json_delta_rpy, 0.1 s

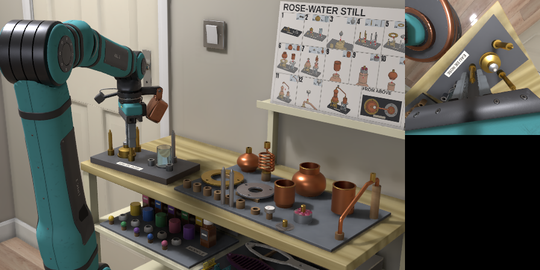R 373 277 79, 0 0 -100, 31 95 0, 21. Camera -443 -1133 598, 58 76 -29, 80 -61 0

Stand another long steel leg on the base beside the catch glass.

{"arm": {"position": {"x": 0.0, "y": 0.1, "z": 5.6}}}
